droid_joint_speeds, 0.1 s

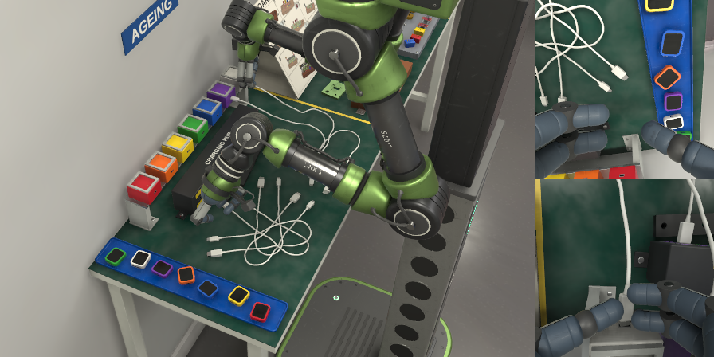R joints -4 7 95 -32 -99 -104, 495 -226 102, -9 14 -99, -19 97 16, 4, tips 0 -10 129, 12 11 131, -12 12 131. L joints 3 -32 139 -34 -82 -109, 313 286 174, 19 -6 -98, 29 96 0, 25, tips 0 22 130, 12 -21 131, -12 -21 131. Torso joints 777. Base. Camera -217 1101 1292, 31 -62 -72, -90 -44 0

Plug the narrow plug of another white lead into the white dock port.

[0.07, 0.05, -0.04, 0.15, 0.10, -0.16, 1.00, 0.000, 0.010, -0.008, 0.000, -0.011, -0.008, 0.000, -0.010, 0.000, 0.00, 0.00, 0.00, 0.00, 0.00, 0.00, 0.80, 0.000, 0.000, 0.000, 0.000, 0.000, 0.000, 0.000, 0.000, 0.000, 0.000, 0.000, 0.000, 0.00]
